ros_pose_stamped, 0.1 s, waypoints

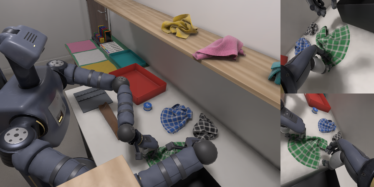R 662 -197 916, -1 1 -100, 26 97 0, 28, tips 14 25 124, 21 68 125, 4 67 125, -13 69 121, -27 71 109. L 518 -119 815, 0 0 -100, -96 -27 0, 13, tips 15 -33 125, 24 -59 126, 6 -62 126, -10 -40 66, -21 -39 59. Base. Camera 425 -609 1588, 7 78 -62, 100 -8 1
right_pose: {position: {x: 0.6620, y: -0.1971, z: 0.9157}, orientation: {x: -0.129, y: -0.992, z: -0.002, w: 0.003}}
right_gripper: {position: 0.0277}
right_thumb: {thumb_x: 0.0145, thumb_y: 0.0251, thumb_z: 0.1241}
right_index: {index_x: 0.0211, index_y: 0.0681, index_z: 0.1252}
right_middle: {middle_x: 0.0039, middle_y: 0.0675, middle_z: 0.1251}
right_ring: {ring_x: -0.0129, ring_y: 0.0687, ring_z: 0.1215}
right_little: {little_x: -0.0274, little_y: 0.0707, little_z: 0.1093}
left_pose: {position: {x: 0.5180, y: -0.1194, z: 0.8153}, orientation: {x: 0.798, y: -0.603, z: 0.001, w: 0.001}}
left_gripper: {position: 0.0125}
left_thumb: {thumb_x: 0.0149, thumb_y: -0.0328, thumb_z: 0.1246}
left_index: {index_x: 0.0239, index_y: -0.0588, index_z: 0.1258}
left_middle: {middle_x: 0.0062, middle_y: -0.0619, middle_z: 0.1256}
left_ring: {ring_x: -0.0098, ring_y: -0.0402, ring_z: 0.0659}
left_little: {little_x: -0.0213, little_y: -0.0390, little_z: 0.0595}
base: {forward: 0.0000, left: 0.0000, turn_left: 0.000}

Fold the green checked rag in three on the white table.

right_pose: {position: {x: 0.6626, y: -0.1974, z: 0.9145}, orientation: {x: -0.129, y: -0.992, z: -0.002, w: 0.003}}
right_gripper: {position: 0.0281}
right_thumb: {thumb_x: 0.0147, thumb_y: 0.0253, thumb_z: 0.1240}
right_index: {index_x: 0.0210, index_y: 0.0682, index_z: 0.1249}
right_middle: {middle_x: 0.0040, middle_y: 0.0677, middle_z: 0.1251}
right_ring: {ring_x: -0.0129, ring_y: 0.0686, ring_z: 0.1215}
right_little: {little_x: -0.0273, little_y: 0.0703, little_z: 0.1093}
left_pose: {position: {x: 0.5181, y: -0.1195, z: 0.8132}, orientation: {x: 0.793, y: -0.609, z: 0.000, w: 0.001}}
left_gripper: {position: 0.0001}
left_thumb: {thumb_x: 0.0149, thumb_y: -0.0393, thumb_z: 0.1246}
left_index: {index_x: 0.0238, index_y: -0.0508, index_z: 0.1258}
left_middle: {middle_x: 0.0062, middle_y: -0.0559, middle_z: 0.1256}
left_ring: {ring_x: -0.0098, ring_y: -0.0402, ring_z: 0.0660}
left_little: {little_x: -0.0211, little_y: -0.0393, little_z: 0.0601}
base: {forward: 0.0005, left: 0.0000, turn_left: 0.000}
